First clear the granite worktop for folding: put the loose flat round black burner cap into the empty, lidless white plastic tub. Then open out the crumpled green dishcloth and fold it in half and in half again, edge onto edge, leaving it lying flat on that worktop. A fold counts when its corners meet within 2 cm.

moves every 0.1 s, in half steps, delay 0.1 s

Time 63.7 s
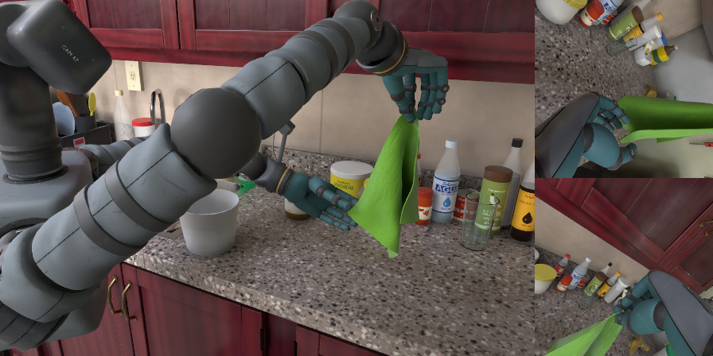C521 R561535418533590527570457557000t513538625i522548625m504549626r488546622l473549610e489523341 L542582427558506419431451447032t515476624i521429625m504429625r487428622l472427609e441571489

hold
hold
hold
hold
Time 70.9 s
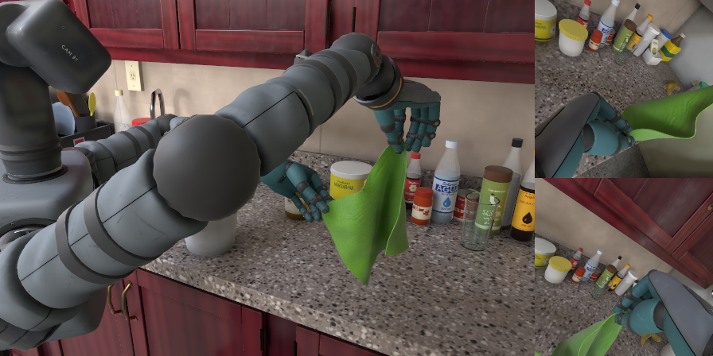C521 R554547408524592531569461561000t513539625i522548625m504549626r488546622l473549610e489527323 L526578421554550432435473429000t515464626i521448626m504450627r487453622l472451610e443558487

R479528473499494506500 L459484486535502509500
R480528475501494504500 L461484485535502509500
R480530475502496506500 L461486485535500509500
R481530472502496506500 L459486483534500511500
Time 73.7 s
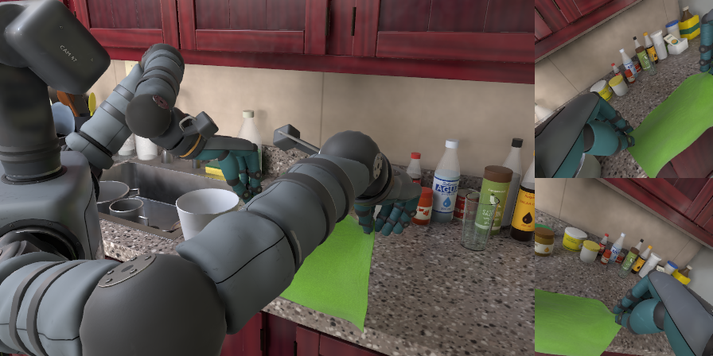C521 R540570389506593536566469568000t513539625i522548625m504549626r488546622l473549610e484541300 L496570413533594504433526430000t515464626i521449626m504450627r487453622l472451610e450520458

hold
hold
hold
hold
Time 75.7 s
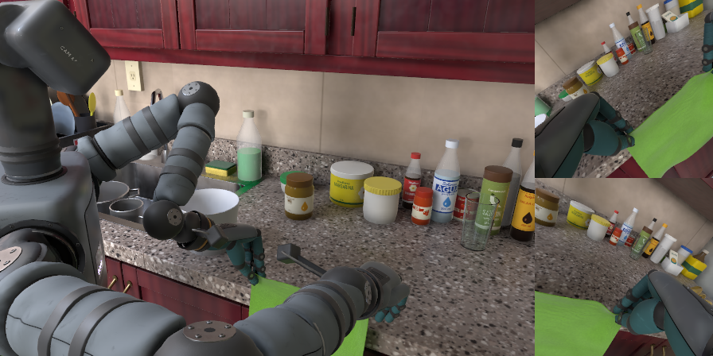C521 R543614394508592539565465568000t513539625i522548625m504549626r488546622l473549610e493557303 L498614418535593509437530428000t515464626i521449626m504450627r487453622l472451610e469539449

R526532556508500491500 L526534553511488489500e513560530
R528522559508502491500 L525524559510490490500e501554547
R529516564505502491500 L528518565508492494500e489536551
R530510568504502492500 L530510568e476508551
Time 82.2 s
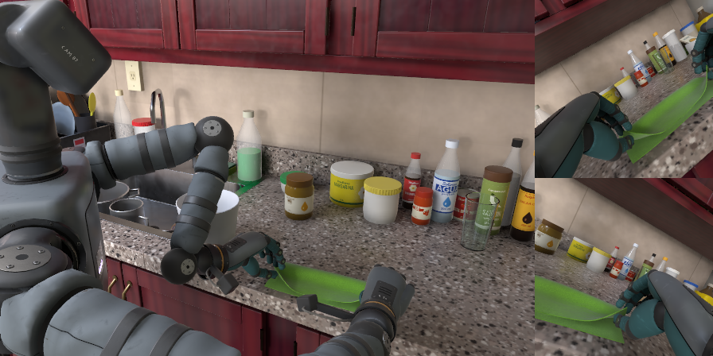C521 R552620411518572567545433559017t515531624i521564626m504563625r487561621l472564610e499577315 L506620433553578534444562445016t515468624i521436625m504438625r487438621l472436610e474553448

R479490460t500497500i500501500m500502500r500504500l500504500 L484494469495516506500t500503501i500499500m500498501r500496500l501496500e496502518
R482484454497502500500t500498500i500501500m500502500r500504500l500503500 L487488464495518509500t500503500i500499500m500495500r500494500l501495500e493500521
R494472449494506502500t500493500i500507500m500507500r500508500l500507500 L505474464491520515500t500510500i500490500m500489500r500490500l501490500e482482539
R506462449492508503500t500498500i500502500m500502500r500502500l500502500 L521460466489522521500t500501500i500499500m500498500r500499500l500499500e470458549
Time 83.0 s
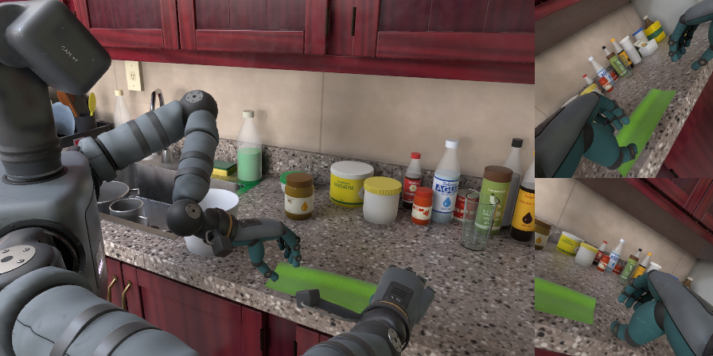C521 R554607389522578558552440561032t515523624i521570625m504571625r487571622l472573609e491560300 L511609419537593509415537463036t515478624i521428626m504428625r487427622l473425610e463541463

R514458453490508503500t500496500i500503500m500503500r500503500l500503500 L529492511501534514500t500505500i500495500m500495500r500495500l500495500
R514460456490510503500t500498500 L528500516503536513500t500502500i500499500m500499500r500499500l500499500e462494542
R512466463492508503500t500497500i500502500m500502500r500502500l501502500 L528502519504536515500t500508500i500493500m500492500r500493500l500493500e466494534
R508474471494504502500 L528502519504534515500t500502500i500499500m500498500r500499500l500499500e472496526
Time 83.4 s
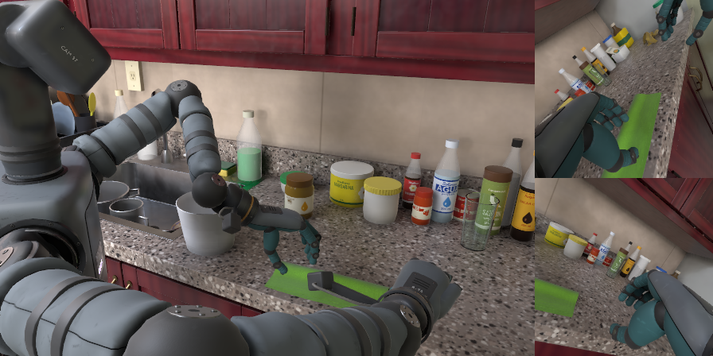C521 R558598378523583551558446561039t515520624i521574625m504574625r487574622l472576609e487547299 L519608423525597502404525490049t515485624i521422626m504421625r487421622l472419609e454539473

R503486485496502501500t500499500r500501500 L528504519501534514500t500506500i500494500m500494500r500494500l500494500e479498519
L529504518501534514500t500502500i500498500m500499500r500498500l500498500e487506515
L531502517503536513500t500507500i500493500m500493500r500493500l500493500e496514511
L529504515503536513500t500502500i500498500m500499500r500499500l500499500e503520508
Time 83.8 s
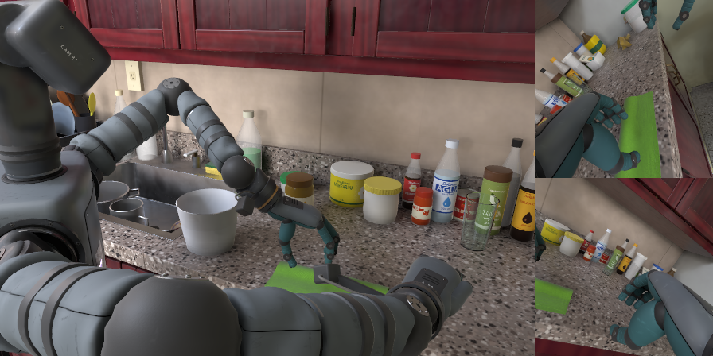C521 R558597377523583550558447561040t515519624i521574625m504574625r487575622l473577609e487544300 L525609426515599498402515513055t515488624i521418626m504418625r487417622l472414609e451539476

R496498501 L528502516504534512500t500506500i500494500m500494500r500494500l500495499e510522503
L527500515504530512500t500502500i500498500m500498500r500498500l500499500e514522499
L520500510502524509500t500507500i500493500m500493500r500493500l500494499
L512502506501518504500t500511500i500489500m500489500r500489500l500492497
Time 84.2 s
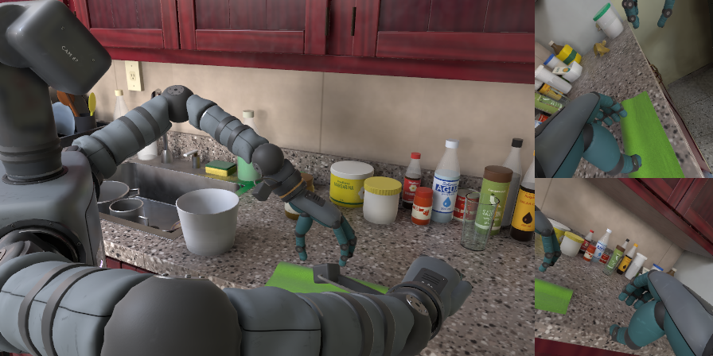C521 R558597377523583550558447561040t515519624i521574625m504574625r487575622l473577609e486544300 L531609429506600498406506535066t515493624i521413626m504413625r487412622l472410609e453543477

L502502503501510502500
hold
hold
Ll500498499
hold
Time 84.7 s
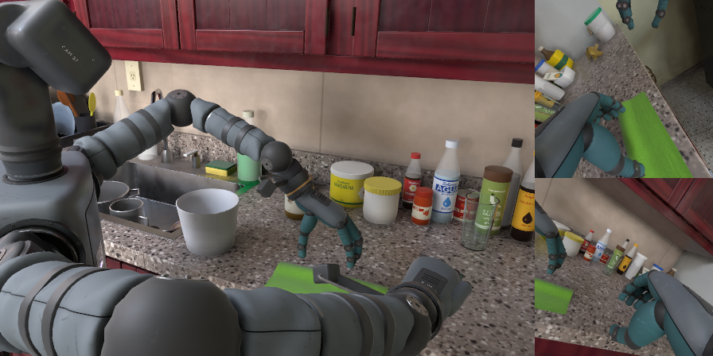C521 R558597377523583550558447561040t515519624i521574625m504574625r487575622l473577609e486544300 L531610429505600498408505539086t515504624i521403626m504403625r487403622l473404607e453545477

hold
L497500502
hold
L497500502
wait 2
L496498501
L496508498501502502500
L497524492502504503500
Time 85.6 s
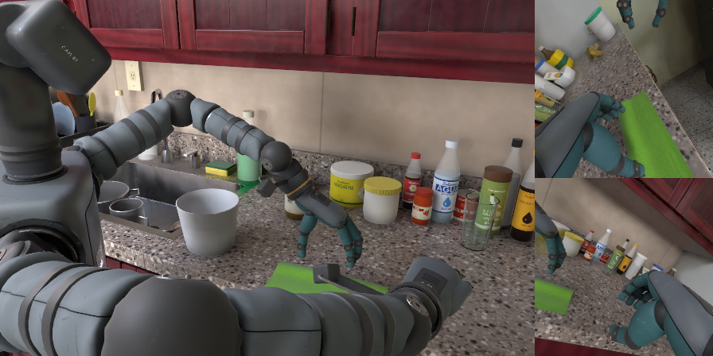C521 R558597377523583550558447561040t515519624i521574625m504574625r487575622l473577609e486544300 L531610430505600498408505539086t515504624i521403626m504403625r487403622l473404607e454545477

L496540488502506503500
L495552486501506504500
L495554491500504503500e520520487
L496542498e515516491
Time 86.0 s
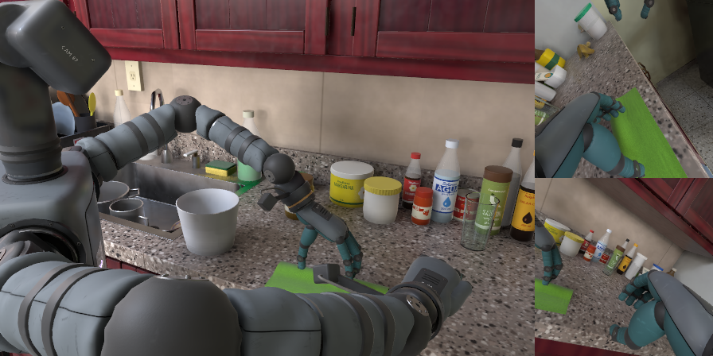C521 R558597377523583550558447561040t515519624i521574625m504574625r487575622l473577609e486544300 L531620427501600499410501543086t515504624i521403626m504403625r487402622l473404607e457549475

L498524504500494500500
L497510510500482500500
L497502515502474499500e500508503
L498500520502468499500
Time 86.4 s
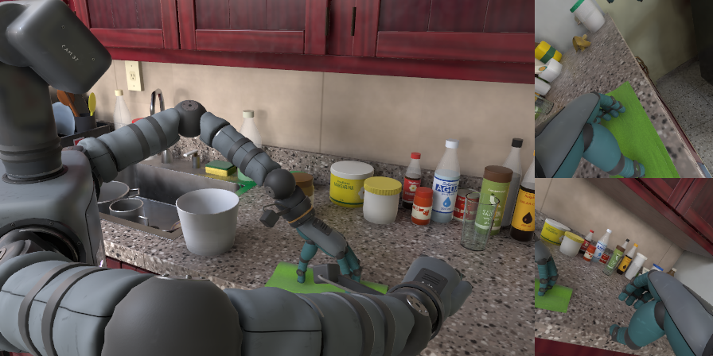C521 R558597377523583550558447561040t515519624i521574625m504574625r487575622l473577609e486544300 L531624429501600500405501532086t515503624i521403626m504403625r487402622l473404607e458550475

L499500521500466500500
L500500520500464500500
L500500520500464500500
L500498520499464498500
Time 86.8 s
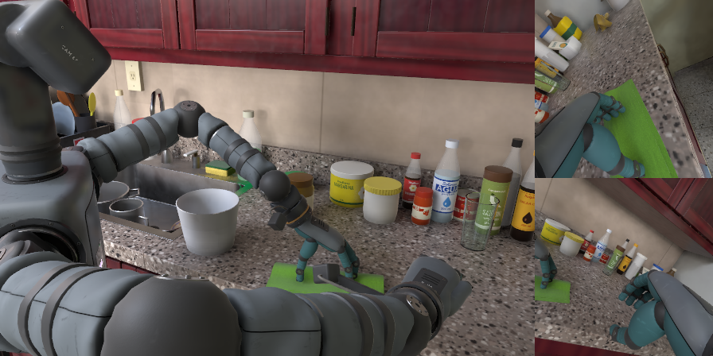C521 R558597377523583550558447561040t515519624i521574625m504574625r487575622l473577609e486544300 L532625433501600500400501509086t515503624i521403626m504403625r487402622l473404607e458551474

L500498520499464498500
L500500520500466500500
L500500520500466500500e513498485
L499500518500464500500e514494482
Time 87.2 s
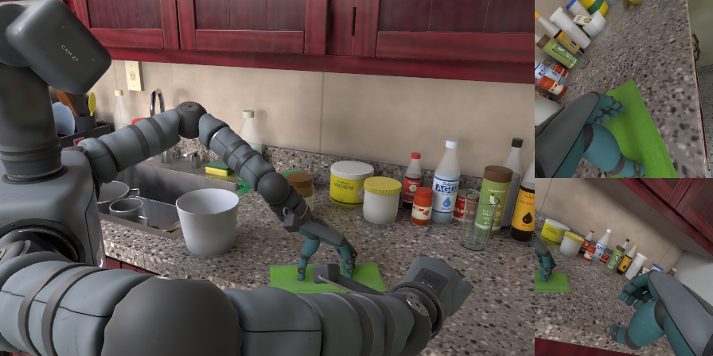C521 R558597377523583550558447561040t515519624i521574625m504574625r487575622l473577609e486544300 L533625438502600500402502479086t515504624i521403626m504403625r487402622l473404607e459550473

L497498512500464500500
L493498508500464500500
L491500505500466500500
L491500505500466500500
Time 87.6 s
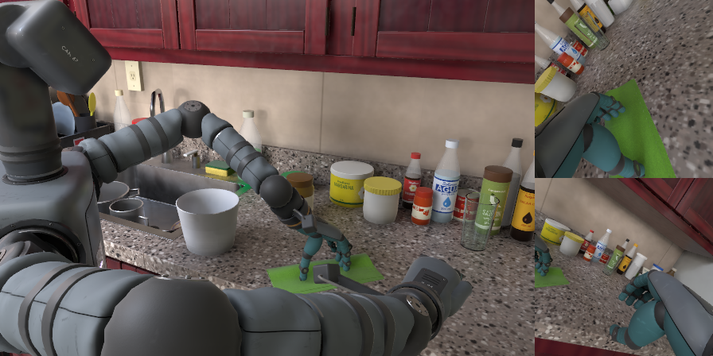C521 R558597377523583550558447561040t515519624i521574625m504574625r487575622l473577609e486544300 L532624440501600501412502453086t515504624i521403626m504403625r487402622l473404607e462550470

L492500503500464500500
L492500503500464500500
L492500503500464500500
L491500505500466500500
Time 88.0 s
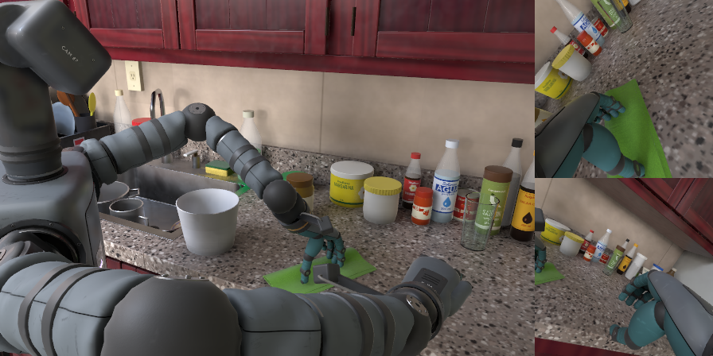C521 R558597377523583550558447561040t515519624i521574625m504574625r487575622l473577609e486544300 L531624440501600501426502433086t515504624i521403626m504403625r487402622l473404607e465551465

L491500505500466500500e518500471
L491500505500466500500e518502471
L491498502500466500500
L490500497500468500500
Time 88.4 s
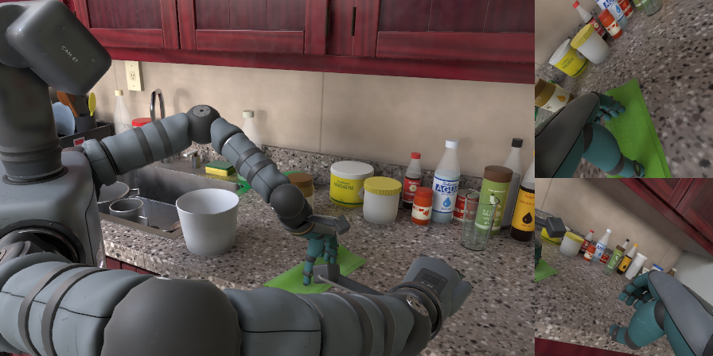C521 R558597377523583550558447561040t515519624i521574625m504574625r487575622l473577609e486544300 L529624441501600501449501414086t514504624i521403626m504403625r487402622l473404607e468551460

L486500488500478500500
L480500475500490500500e510516487
L482500476e508520494
hold
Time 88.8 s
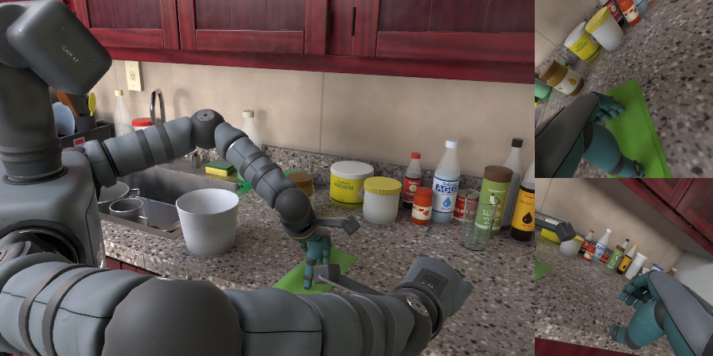C521 R558597377523583550558447561040t515519624i521574625m504574625r487575622l473577609e486544300 L527624437501600501458502409086t515503624i521403626m504403625r487402622l473404607e470553458

hold
L497500502t501500500
hold
hold
L497480500
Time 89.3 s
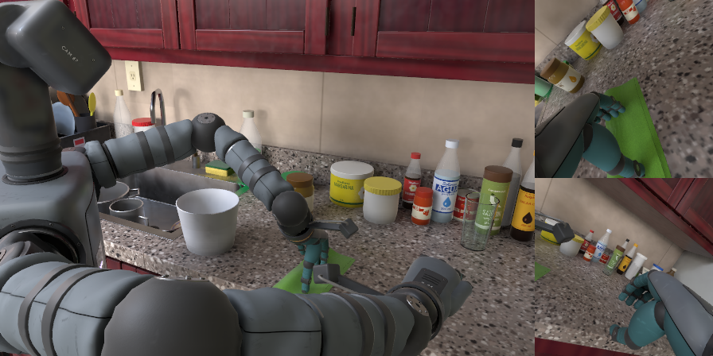C521 R558597377523583550558447561040t515519624i521574625m504574625r487575622l473577609e486544300 L526625436501600501458501409086t515504624i521403626m504403625r487402622l473404607e470554458

L496458498502500499500t500498500i500501500m500502500r500502500l499500500
L487440490505506496500t500497501i499500500m500501500r500505500l500502501
L476432478509512493500t500494501i500502500m500501500r500505500l500502501
L463448465517518489500t500496500i500503500m500504500
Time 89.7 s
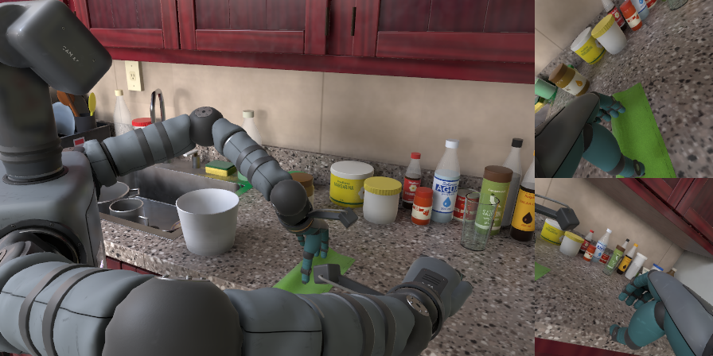C521 R558597377523583550558447561040t515519624i521574625m504574625r487575622l473577609e486544300 L525615434503600504455505411083t515501625i521403626m504404625r487406622l472406607e468547458

L456470453522524486500t500498500i500506500m500505500r500504500l500503501
L454482450521526484500t500499499i500503500m500505500r500504500l500504501e504474469
L454486450521526484500t500496500i500505500m500505500r500505500e506476462
L452488451522526486500m500505500r500505500l500504501e510484454
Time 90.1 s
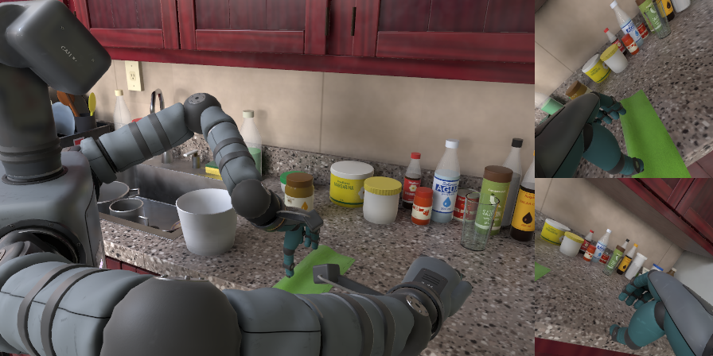C521 R558597377523583550558447561040t515519624i521574625m504574625r487575622l473577609e486544300 L516608425516597518442524422074t516498625i521408626m504409625r487411622l473410609e469541452

L456492453523524484500t499496500m500505500r500505500l500504501e512490447
L469514461525516480500i500503500m500505500e524516436
L484536467526508478500t500498500i500503500e535556435
L496554472524504476500t500497500i500503500
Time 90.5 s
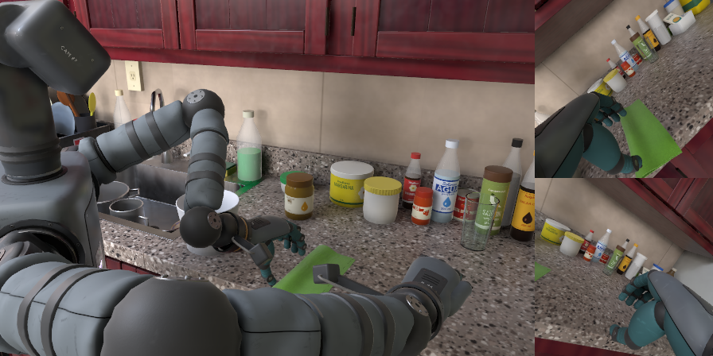C521 R558597377523583550558447561040t515519624i521574625m504574625r487575622l473577609e487544300 L510609415533589532436546438064t515493625i521413626m504415625r487416622l473414610e474545438

L501562479523502474500i500503500e521560413
L503570490518502478500i500501500m500501500e511556420
L507570502512500486500t500500499
L509558518505500494500t500499500
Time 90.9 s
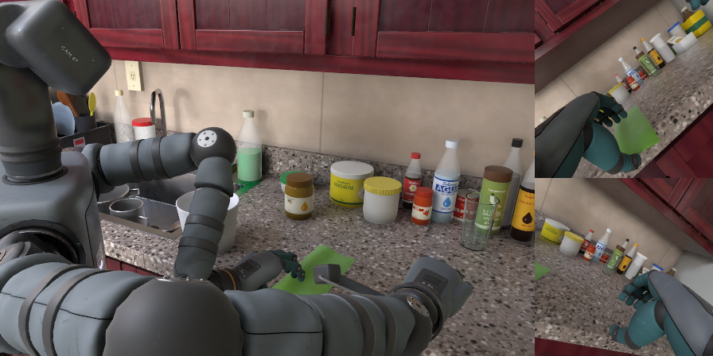C521 R558597377523583550558447561040t515519624i521574625m504574625r487575622l473577609e487544300 L511622412547576545444565449059t515491625i521416626m504417625r487416622l473414610e477558423

L512540529t500495500i500503500m500501500e504540522
L514520535t500499500i500501500m500499500e504526538
L515506532e501514534
L506498518m500499500e500506520
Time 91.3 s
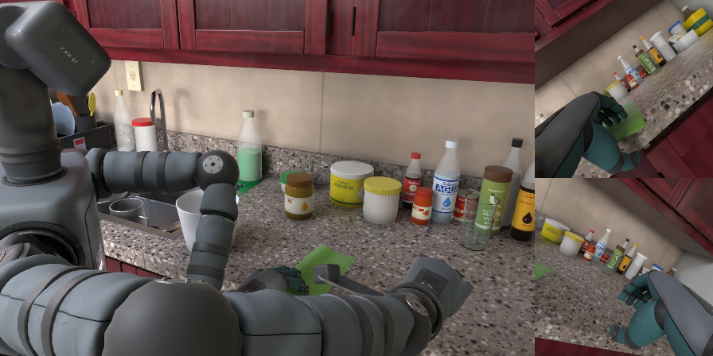C521 R558597377523583550558447561040t515519624i521574625m504574625r487575622l473577609e487544300 L515630418549574546446567449056t515488624i521417626m504417625r487416622l473414610e478564429

L499498506e500502510
hold
hold
L496494498t500497500i500502500m500503500r500503500l500502500
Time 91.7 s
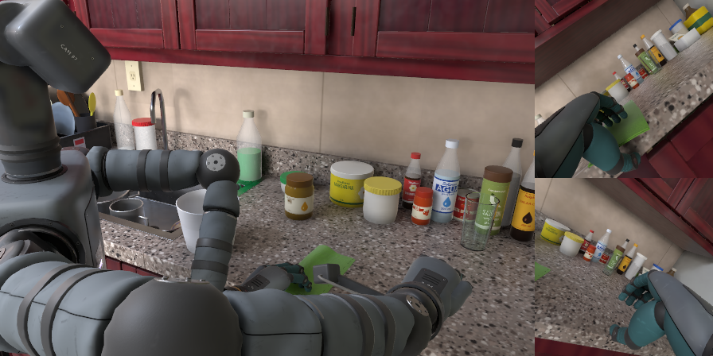C521 R558597377523583550558447561040t515519624i521574625m504574625r487575622l473577609e487544300 L515630419549574546445567449058t515489624i521417626m504416625r487416622l473414610e478564430

L493488498i500501500m500501500r500506500l500506500
L493486498t500494500i500503500m500502500
L493488498t500496500i500504500m500504500l500502500e499490493
L492488496t500496500i500509500m500505500r500505500l500503500e499486486
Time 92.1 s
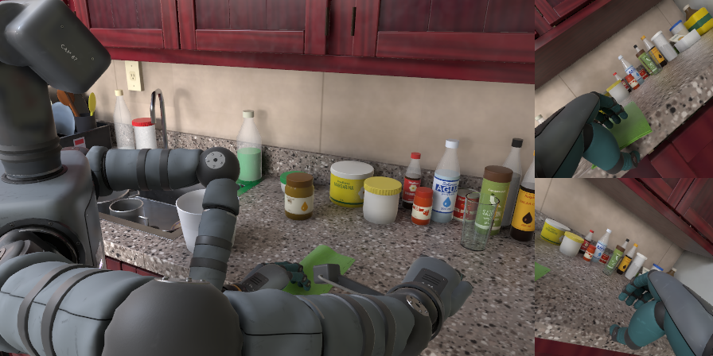C521 R558597377523583550558447561040t515519624i521574625m504574625r487575622l473577609e487544300 L515628419548574546446567449052t515485624i521419626m504418626r487421622l473420610e478563430

L491488495t500494500i500507500m500507500r500505500l500506500e499488488
L492488496t500491500i500506500m500510500r500505500l500509500e499490488
L492488496t500494500i500507500m500507500r500505500l500510500e499490488
L492490496t500492500i500507500m500506500r500505500l500504500e499492488
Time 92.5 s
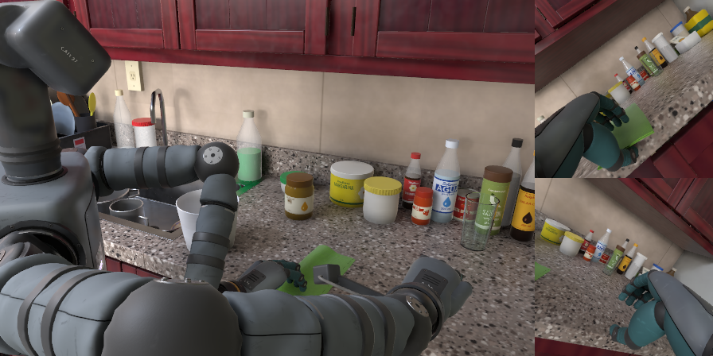C521 R558597377523583550558447561040t515519624i521574625m504574625r487575622l473577609e487544300 L514625417549574546446567449035t515478624i521427626m504428626r488427622l472427610e478559428

L492492496i500507500m500506500r500507500l500505500e498492491
L493492498t500491500i500507500l500505500
L493494498t500496500i500507500m500506500r500505500l500506500
L492498496t500496500i500507500m500506500r500505500l500506499e499498493
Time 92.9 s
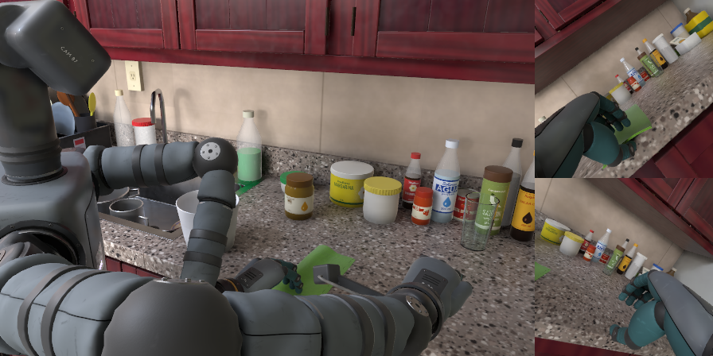C521 R558597377523583550558447561040t515519624i521574625m504574625r487575622l473577609e487545300 L513624416549574546445567449019t515470625i521436626m504435626r488434622l472434610e477558427

L491502495t500496500i500507500m500506500r500505500l500506499e499498486
L493502498t500496500i500507500m500506500r500505500l500506500
Lt500495500i500507500m500506500r500505500l500505500
Lt500495500i500508499m500506500r500505500l500505500
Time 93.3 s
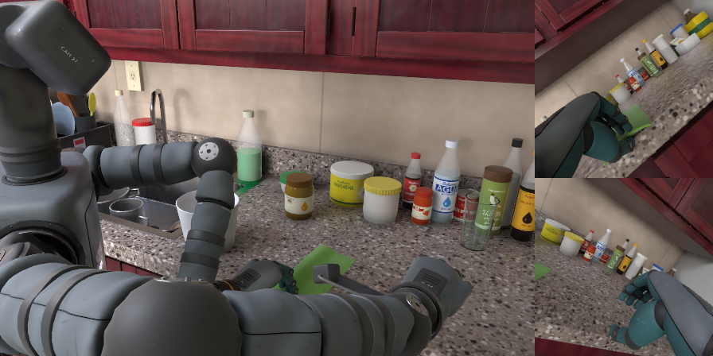C521 R558597377523583550558447561040t515519624i521574625m504574625r487575622l473577609e486545300 L512624415549574546446567449007t515466625i521445626m504442626r488440622l472441609e477558425

Lt500495500i500508498m500506500r500506500l500505500
Lt500494500m500506500r500506500l500505500
Lt500492499i500504499m500506499r500506500l501505500
Lt500493498i500505499m500503499r500507500l501505500
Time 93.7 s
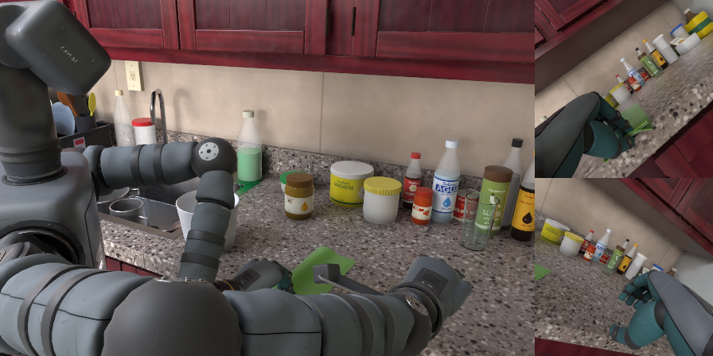C521 R558597377523583550558447561040t515519624i521574625m504574625r487575622l473577609e487545300 L512624415549574546446567449001t515464626i521449626m504448627r487448622l472448609e477558425

Lt500488496i499507497m500504497
Li499508497
hold
hold
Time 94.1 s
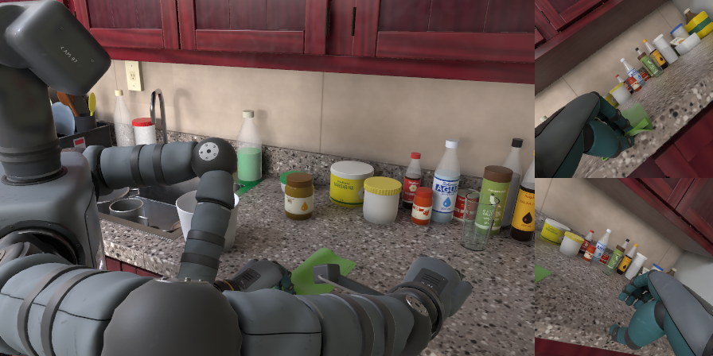C521 R558597377523583550558447561040t515519624i521574625m504574625r487575622l473577609e487545300 L512624415549574546445567449000t515464625i522449626m504448626r487453622l473452609e477558425

hold
L498484504497498502500
L501470507494496505500e498480527
L505464509489494509500e497478545
L507462512483494511500e494480558
